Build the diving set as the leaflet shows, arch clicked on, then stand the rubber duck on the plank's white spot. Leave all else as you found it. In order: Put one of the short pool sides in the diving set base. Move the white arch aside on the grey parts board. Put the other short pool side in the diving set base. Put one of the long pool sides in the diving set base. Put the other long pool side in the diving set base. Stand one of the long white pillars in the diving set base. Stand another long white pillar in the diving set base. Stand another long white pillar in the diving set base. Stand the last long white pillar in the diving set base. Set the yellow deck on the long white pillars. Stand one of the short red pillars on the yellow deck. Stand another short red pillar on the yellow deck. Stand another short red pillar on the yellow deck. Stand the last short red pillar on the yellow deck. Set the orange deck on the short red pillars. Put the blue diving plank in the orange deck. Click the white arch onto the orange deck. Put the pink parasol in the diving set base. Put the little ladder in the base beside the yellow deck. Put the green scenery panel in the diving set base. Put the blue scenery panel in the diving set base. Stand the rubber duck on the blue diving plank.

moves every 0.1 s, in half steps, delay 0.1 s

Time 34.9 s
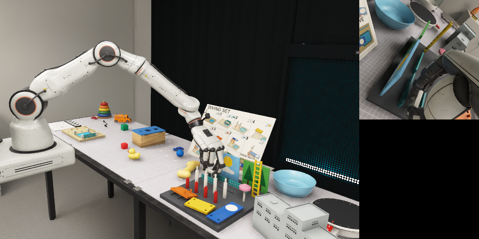C515 R535637541499600500567501426030t521536676i534575678m509600678r486557593l470556584e425516542

Rt500508499i499499499m500497499r500501496l500501497
Rt501509498m500496498r500500496
R497496501t500509498i500496499m500494498r500500496l501500496
R497484501m500493498r500500496l501501497
R498474499t500506499r500500496l501501497
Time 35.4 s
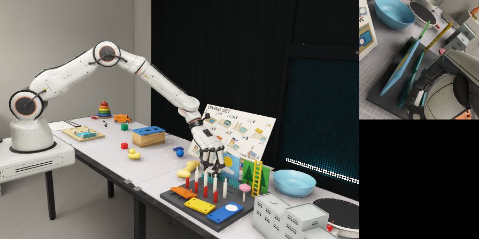C515 R535637541499600500567501426026t522539676i533573677m509601678r486557590l470556581e425515542

R498468499i499500500r500501496l500501497
R498472499r500501496l500500497
R499482502t499507499i500501500r500501496l500501497
hold
R498498499t499504499i501501500m500494498r499501497l500501497
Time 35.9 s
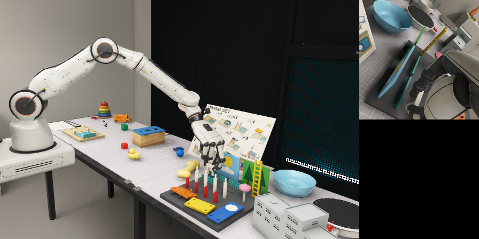C515 R535631541499600500567501426025t522539676i532572677m509600678r486558584l470558576e423513541

Rm500494499r499502498
Rl500500499
Rm500495499
R497490501
R497474501t500506499i500499500r500501500
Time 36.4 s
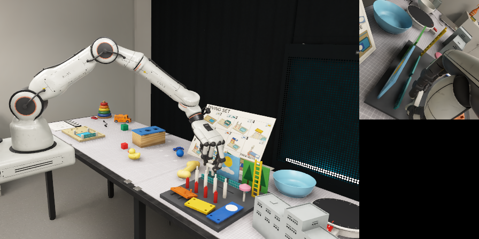C515 R535631541499600500567501426027t521538676i533572677m509600678r486560581l469559573e423513541

R502456492500498500500
R511442481500496500500r500501499
R526452464500494500500
R540480445499490502500m499494498l500501499
R541510439499490502500t499507499i499499500
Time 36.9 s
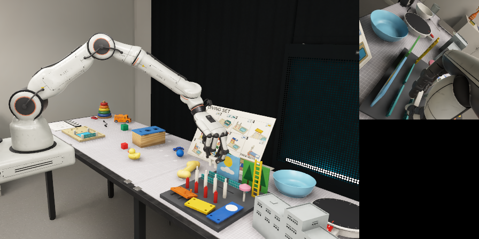C515 R538620537499600500569500428026t522538676i533572677m509600678r486560581l469559573e421509538

R528530456500494500500r499501499
R516540477t500509498i499498499m500493498
R506546490499498497500
R500546496
R498542499
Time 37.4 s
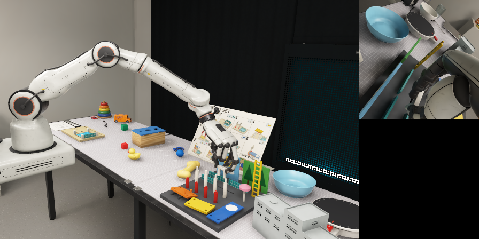C515 R545628527498600500573501431025t522539676i532570676m508600678r485561580l469560572e427517534

R497530501
R497518501
R498510499
R498510499
R497506501500500500500t499504499m500496499
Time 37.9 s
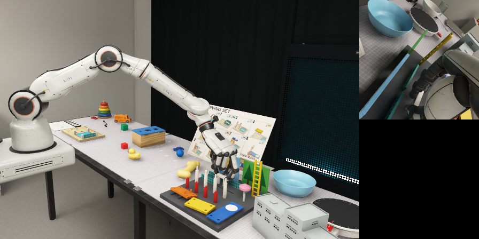C515 R545636527498600499573501432025t522539676i532570676m508600678r485561580l469560572e430520534

R497502501t500500501i500499500m500499500
Rt500499500i500501500m500501500
Rt500499500i500502500m500502500
Rt500498499i500504500m500503500
Rt500497500i500504500m500503500
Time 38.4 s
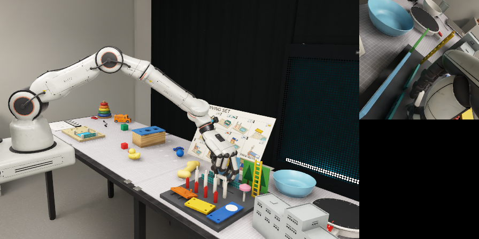C515 R545637527498600499573501432028t521537677i532571676m509601678r485561580l469560572e430521534

Rt500493500i501515501m500508500r500497504l501497503
Rt500491500i501523502m500509500r501496505l500498504
Rt500494500i500520501m500506500r500497509l501497508
Rt500499500i500517501m500501500r500499507l501500505
Rt500501500m500497500r500500506l501500503
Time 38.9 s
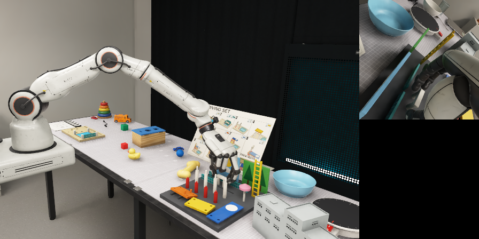C515 R545638527498600499573501432053t521528676i533594678m509611678r486557586l469557577e430521534

Ri501506500m500496499l501500502
Rm500495500r500500503l500500502
Rm500495500r500500503l500500502
Rl500500502
hold
